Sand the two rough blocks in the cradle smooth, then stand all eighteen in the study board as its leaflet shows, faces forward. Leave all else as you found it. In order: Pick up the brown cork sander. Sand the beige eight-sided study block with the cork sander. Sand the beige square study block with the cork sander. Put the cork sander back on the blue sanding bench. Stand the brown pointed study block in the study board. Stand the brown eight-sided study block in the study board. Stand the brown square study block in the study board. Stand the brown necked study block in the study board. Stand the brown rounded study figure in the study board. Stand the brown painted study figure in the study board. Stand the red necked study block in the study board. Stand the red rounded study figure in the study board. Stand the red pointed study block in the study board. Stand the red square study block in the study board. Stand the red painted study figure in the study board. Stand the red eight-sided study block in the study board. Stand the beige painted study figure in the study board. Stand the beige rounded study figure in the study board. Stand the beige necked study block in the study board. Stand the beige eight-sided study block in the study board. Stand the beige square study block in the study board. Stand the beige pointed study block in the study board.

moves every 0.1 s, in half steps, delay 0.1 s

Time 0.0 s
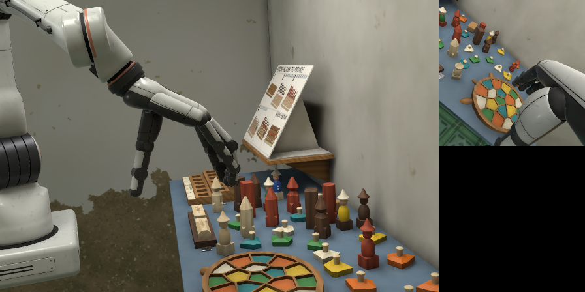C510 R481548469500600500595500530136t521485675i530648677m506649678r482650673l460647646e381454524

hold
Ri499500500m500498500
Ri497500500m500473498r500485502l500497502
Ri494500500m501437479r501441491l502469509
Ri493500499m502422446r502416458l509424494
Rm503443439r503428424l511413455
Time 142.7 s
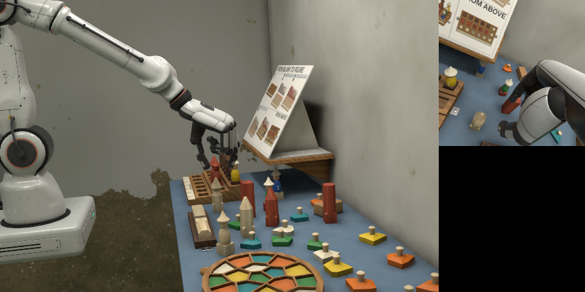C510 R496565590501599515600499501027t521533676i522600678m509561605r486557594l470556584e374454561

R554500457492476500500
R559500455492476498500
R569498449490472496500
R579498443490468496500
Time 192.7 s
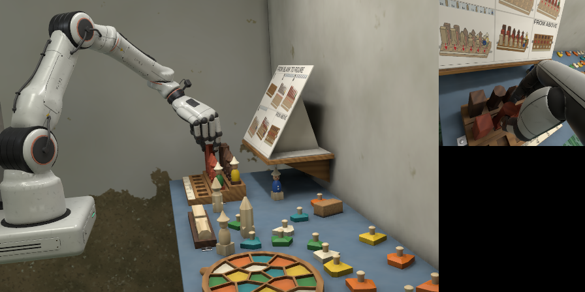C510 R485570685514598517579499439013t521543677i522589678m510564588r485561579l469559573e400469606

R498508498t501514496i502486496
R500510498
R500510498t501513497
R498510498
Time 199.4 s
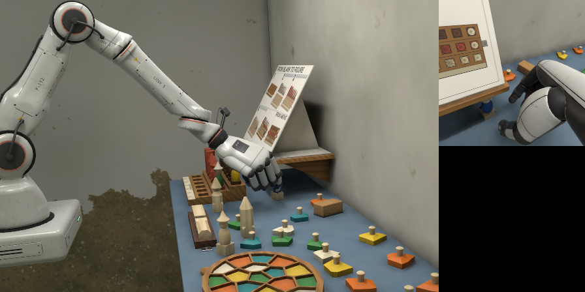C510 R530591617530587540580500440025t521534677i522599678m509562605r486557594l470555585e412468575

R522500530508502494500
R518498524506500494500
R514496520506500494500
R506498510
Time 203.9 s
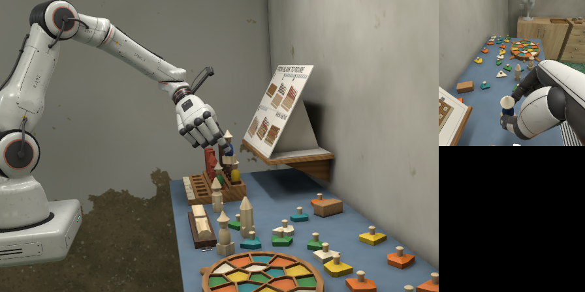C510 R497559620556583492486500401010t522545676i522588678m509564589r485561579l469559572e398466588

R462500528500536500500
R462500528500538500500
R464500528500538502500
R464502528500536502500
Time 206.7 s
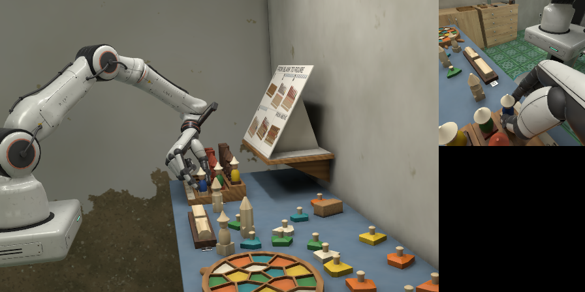C510 R478589633541583462429503430009t523546676i522589678m510564589r485561579l469559572e414492611

Rt501511497i502486496
hold
Rt501509497i502490497
Rt500503499i500497499
Rt501500500i500501500
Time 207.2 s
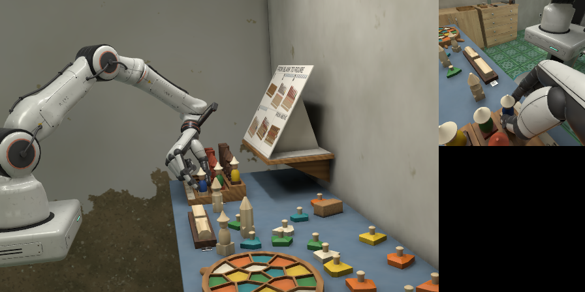C510 R478589633540583462429503430010t522545676i522588678m510564589r485561579l469559572e414492611

Rt500499500i499502500
Rt500499500i499502500
Rt500498500i500502500
Rt500494500i500505500m500499502r500499502l500499502
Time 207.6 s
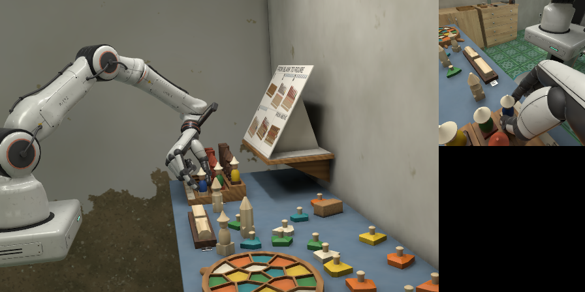C510 R478589633541583462429503430013t523544676i521591678m510564589r485561579l469559572e414492611

Rt499494500i500505500m500500503r500500505l500499504
Rt499495500m500498510r500499506l500498505
Rm500499506r501495507l501498508
R500494498m499499510r501496506
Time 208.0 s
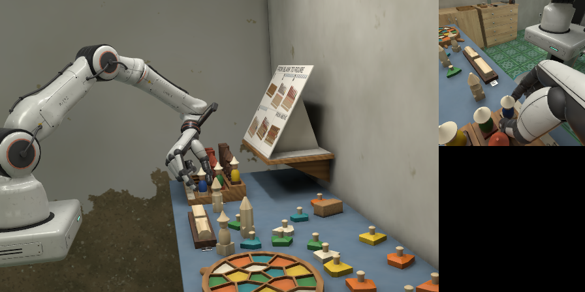C510 R478589633541583462429503430021t522537676i521597678m510562597r486558587l469556580e414492611

R500472498m499500508r500498506l501500504
R498446496r500501505l501500502
R498428490r500500503l501500502
R500424476500504500500m500500502r500500502
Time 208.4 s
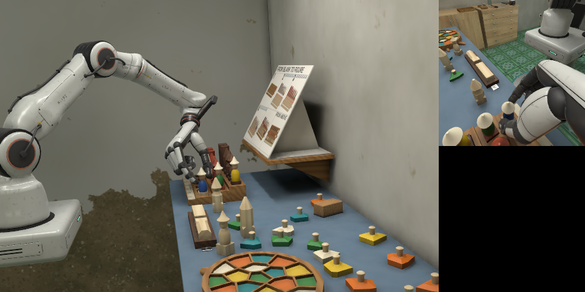C510 R478577632541583463429504430021t522537676i522597678m509562604r486557593l470556583e412488609

R501442444502510502500l500499501
R499462414504514504500l500499501
R495480396504516506500
R493492390504518506500
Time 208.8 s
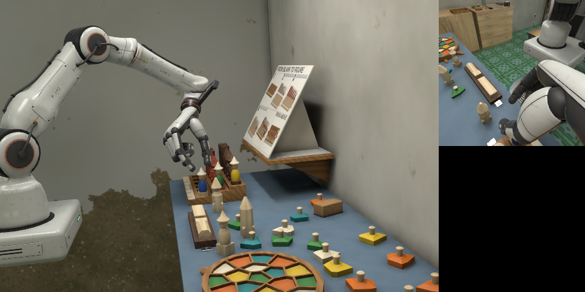C510 R478570616535586462423504436021t522537676i522597678m509561605r486557593l469555584e410477597

R491498390504518508500
R491498388506518508500
R495498388506518506500
R501498388504518506500
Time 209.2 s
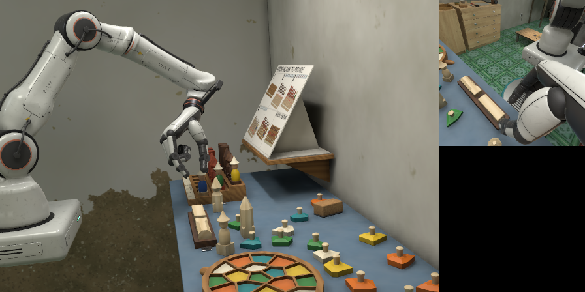C510 R477570590526589463415503448021t522537676i522597678m509561605r486557593l469555585e409469584

R507498390504518506500
R513498388506520506500
R521498390506520506500
R527498392506518506500
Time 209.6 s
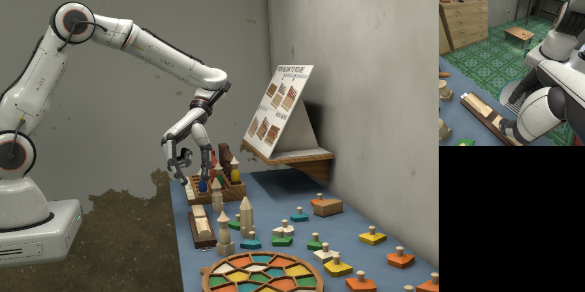C510 R479570569518592465409502459021t522537676i522597678m509561605r486557593l469555585e410467573

R533498394506516504500
R539500396506516504500
R543500397506518504500
R545498397506518502500
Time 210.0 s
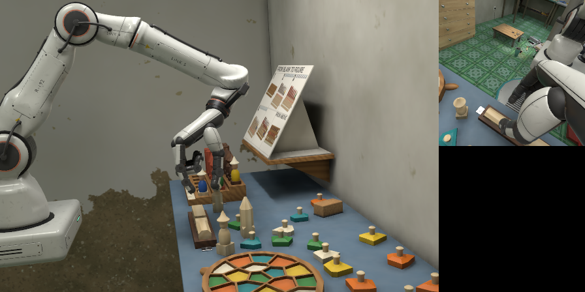C510 R487570547509595469404500471021t522537676i522597678m509561605r486557593l469555585e418470564

R541498398506516500500
R537498404504514500500
R527498422504510500500
R515500446502508500500
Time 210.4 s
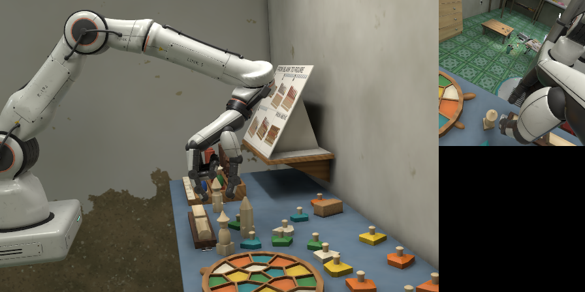C510 R496570525504596474401500483021t522537676i522597678m509561605r486557593l469555585e426476555

R506498474
hold
R498498500
hold
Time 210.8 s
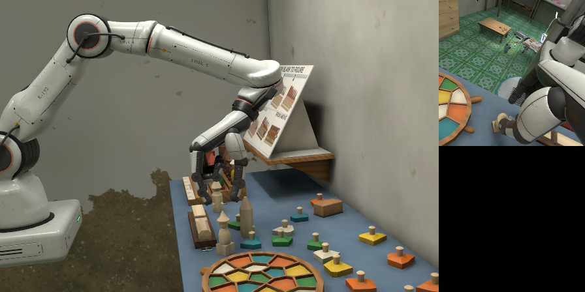C510 R496570523504596473401500484021t522537676i522597678m509561605r486557593l469555585e427477553

R498498500500500500500
hold
R498508500
R500526502
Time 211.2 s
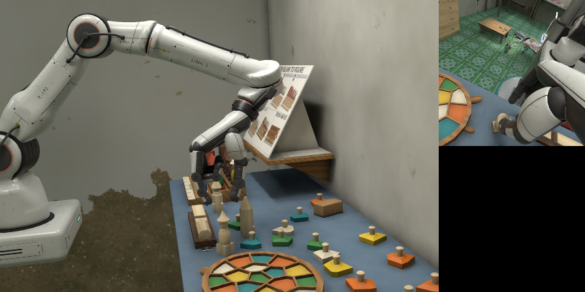C510 R496571523504596473401500484021t522537676i522597678m509561605r486557593l469555585e427477553

R500542502
R500552502
R500554500500502498500
R498554500
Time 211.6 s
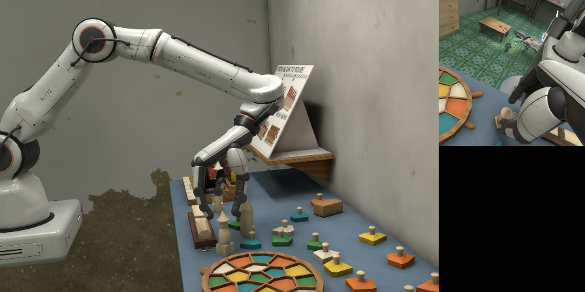C510 R497584523504596473401500485021t522537676i522597678m509561605r486557593l469555585e431481553

R498546500
R498536500
R498524500
hold
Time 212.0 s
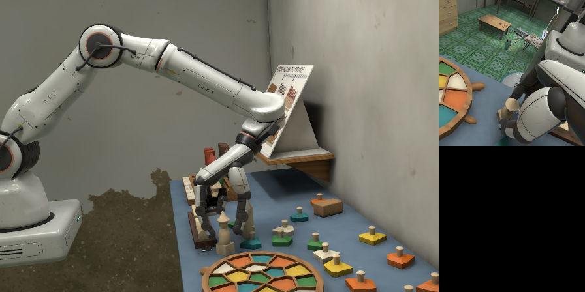C510 R497591523504596473401500485021t522537676i522597678m509561605r486557593l469555585e433484553

R498500500
hold
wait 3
R498498502
hold
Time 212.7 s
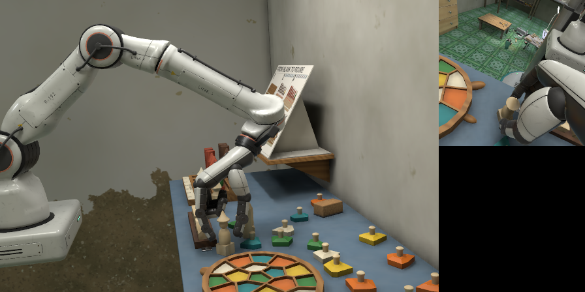C510 R497591524504596473401500485021t522537676i522597678m509561605r486557593l469555585e433483553

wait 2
Rt500504501i500494500
Rt500510500i501488500
Rt500511500
Rt500504499i500495499m500500499l501500499
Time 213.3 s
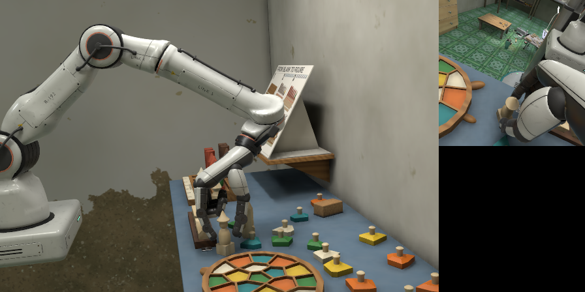C510 R497591524504596473401500485010t522544677i522589679m509562605r486557593l469555585e433483553

Rt500507498i500492497m500500496r500501497l501501497
Rt501512496i502488495m500499495r500500496l501501496
Rt501513496m500500495r500500496
Rt501514496i502488496m500500495r500500496l501501496
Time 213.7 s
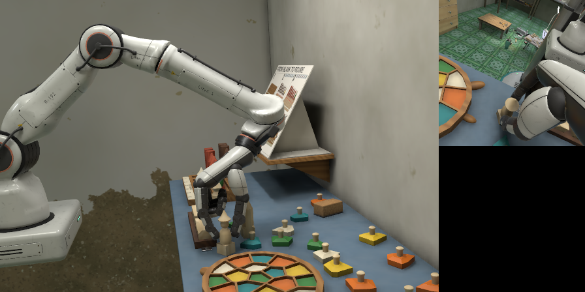C510 R497591524504596473401500485008t522545676i523587677m509561601r486557590l470556581e433483553

Ri501488497m500500495r500500496
Rm500500496r500500496l501501497
Rm500500496r500501496l500501497
R498484502m500500496r499501496l500500497
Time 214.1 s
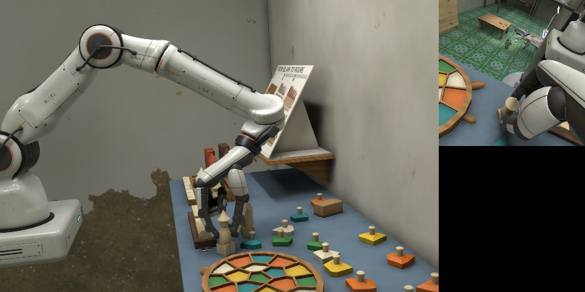C510 R497591524504596473401500485008t522545676i522588678m509562596r486557586l470557577e433483553

R498460504500498500500m500500496r499501496l500501497
R496434512500496500500m500501496r499501497l500501497
R492418528500494500500
R489414548500490500500m500502498r500502498l500501498
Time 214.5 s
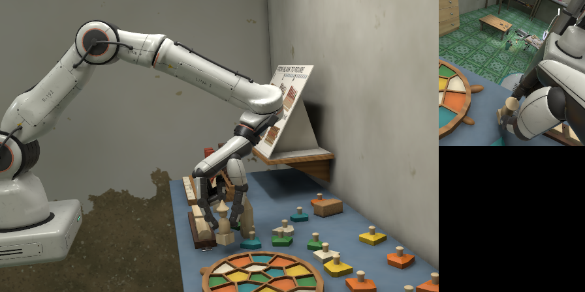C510 R496581526505596474402500483009t522545676i522588678m509563591r486558581l469559574e428478555

R487422566498486502500
R485434580498484502500
R483448588500482502500m500500499r499502499
R479456594500480500500
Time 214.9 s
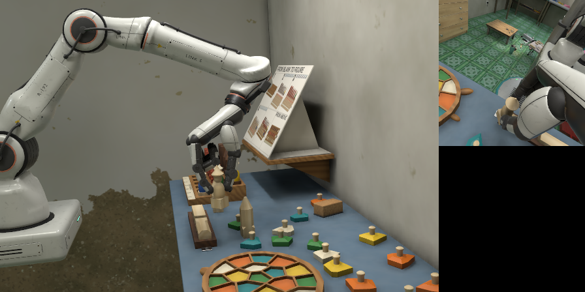C510 R494565541508596474404501472009t522545676i522588678m509564590r486560580l469560572e420471562

R479466598500480500500
R479474600500480502500
R481478600500480502500
R481482602500478500500
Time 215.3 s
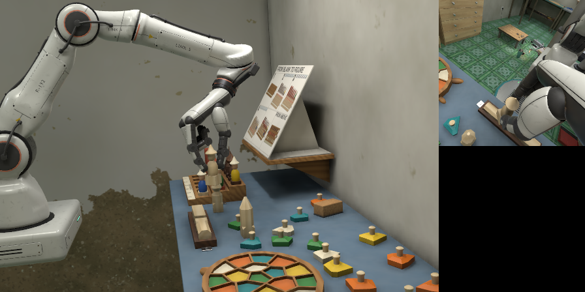C510 R490557566513596475411500455009t522545676i522588678m510564589r485561579l469560572e414469570

R481488600502478500500
R481490600502478500500
R481492600502478500500
R479496600502478500500
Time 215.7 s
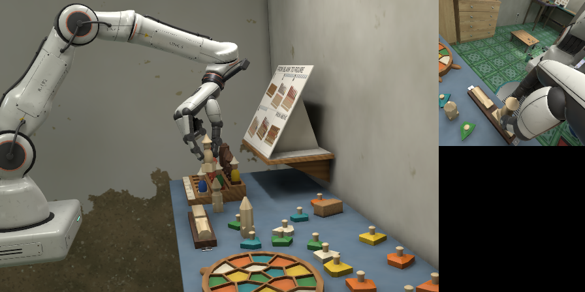C510 R486555586516596477419500442009t522545676i522588678m510564589r485561579l469560572e411469579

R481498600502478500500
R481498600502478502500
R481498600502478500500
R481502602502478500500
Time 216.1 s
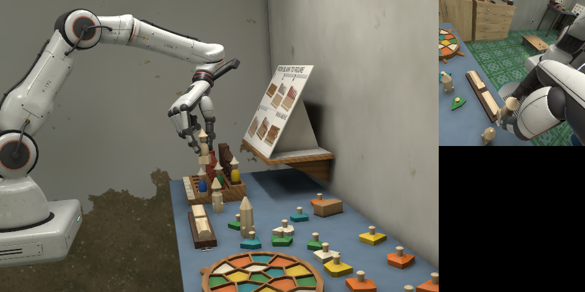C510 R483555609519596480429499429009t522545676i522588678m510564589r485561579l469560572e409472589

R481506600504478500500
R483514596504478500500
R483524596502478500500
R485542586502480500500
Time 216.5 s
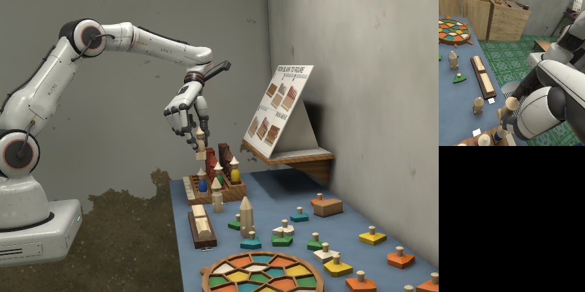C510 R478558635522596484444499417009t522545676i522588678m510564589r485561579l469560572e409479600

R487562570502484498500
R493576544504490498500
R496582520
R500572502504498500500
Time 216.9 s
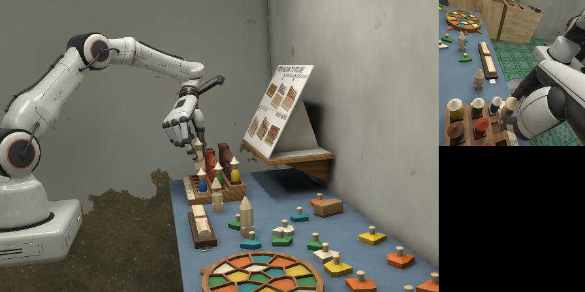C510 R476572646523596486450499413009t522545676i522588678m510564589r485561579l469560572e411486608

R500550496
R498528496
hold
hold
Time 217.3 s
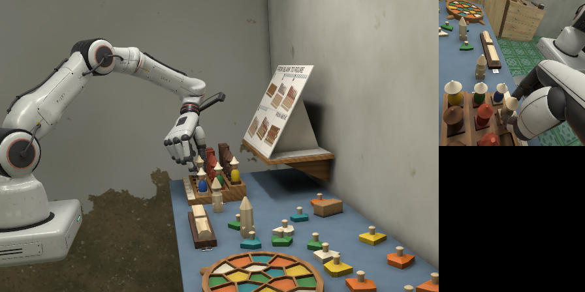C510 R476582646524596487451500413009t522545676i522588678m510564589r485561579l469560572e411488609

hold
hold
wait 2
R500498496
hold
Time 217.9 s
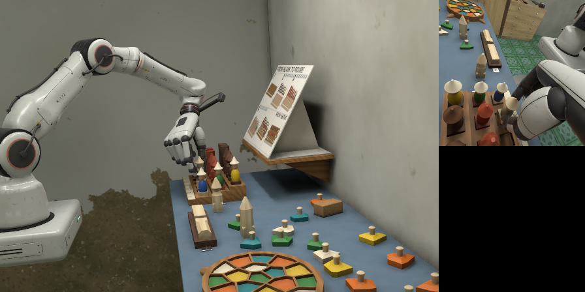C510 R477582646523596488451501413009t522545676i522588678m510564589r485561579l469560572e411488609

hold
hold
R498506496498498498500
R496512494496498498500t500512497i502487496
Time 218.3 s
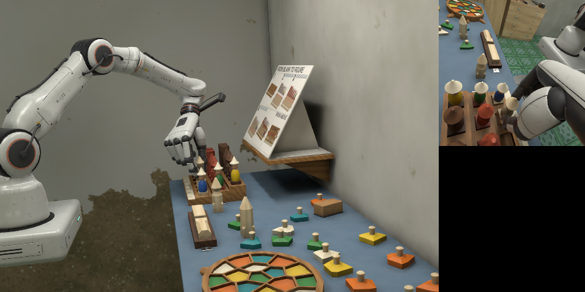C510 R477583646524596487452500413009t522545676i522588678m510564589r485561579l469560572e411488609

R496514494
R498510498
R498508498
R498508498
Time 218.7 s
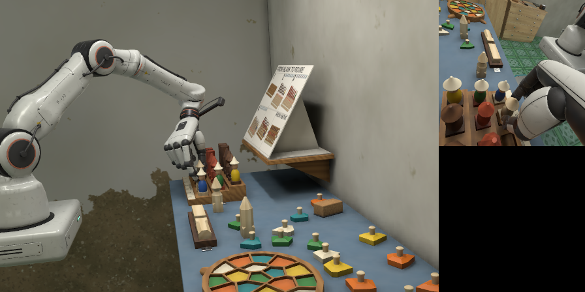C510 R476586645524596486452499413010t521545676i522587678m510564589r485561579l469560572e412489610

R498510498
R498512498
R498510498
R498506498
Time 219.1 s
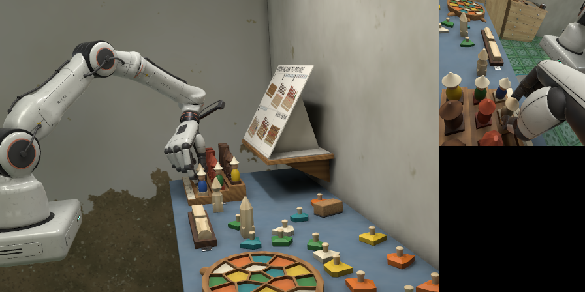C510 R476589645524596486452499412010t521545676i522587678m510564589r485561579l469560572e412490611

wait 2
Rt500506498i501494498
Rt500501500i500499500
Rt500499500i500501500
Rt500498500i500501500
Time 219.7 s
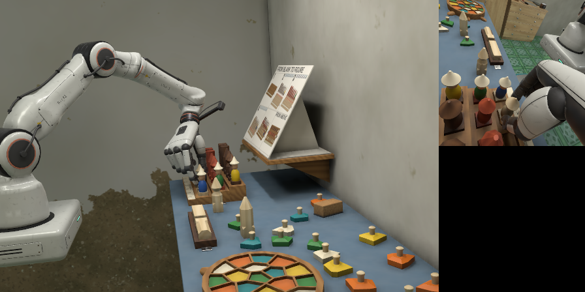C510 R476589645524596486452499412011t521544676i522589678m509564589r485561579l469560572e412490611

Rt500498500i500502500
Rt500497500i500502500
Rt500492500i499509500m500499506r500498505l501498504
Rt500492500l500498504
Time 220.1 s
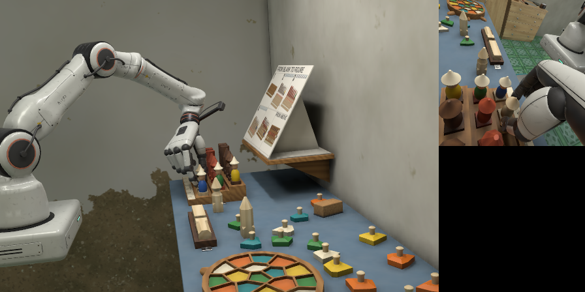C510 R476589645524596486452499412017t521540676i522592678m509564590r485560580l469559573e412490611

Rm499498511r500497510l501497508
Rt500497500m499500506l500499505
Rm499501506r500500505l500500504
Rm500501505r500500503l501500502
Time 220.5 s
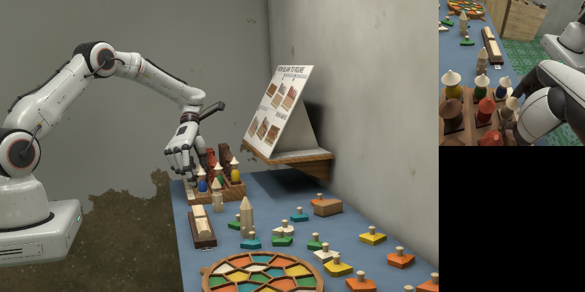C510 R476589645524596486452499412026t521534676i521600678m509562599r485558590l469557580e412490611

R500486498m500500503r500500503l501500502
R500464498m500500503l501500502
R498440496m500500503r500499502l500500502
R500422492500500498500
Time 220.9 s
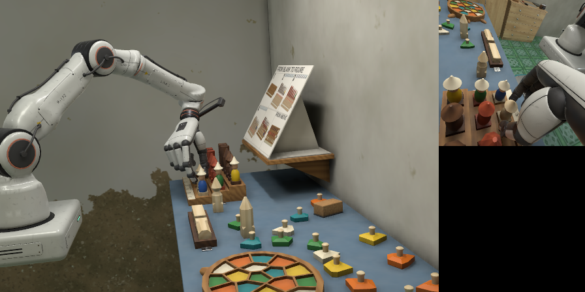C510 R476582645524596486452500412026t521534676i521600678m509562603r486557593l469557583e411487609

R506420476496504496500m500500502l501499501
R513434450494508490500l501499501
R521454430492512486500
R525470416488514484500
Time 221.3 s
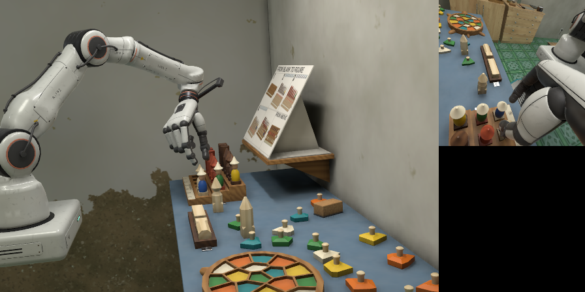C510 R481567633531593481446501416026t521534676i521600678m509562605r486557594l470556584e409480602

R525486410486514484500
R527494408486516482500
R527500410486516482500
R525508416488514484500
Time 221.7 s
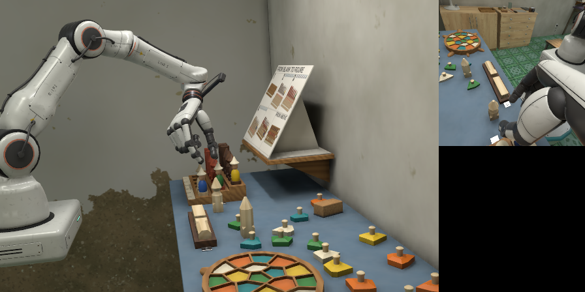C510 R487565616539587470439500421026t521534676i521600678m509562605r486557594l470556584e409475596

R519518432490512488500
R510526460492506494500
R504524482
R500512494498502498500
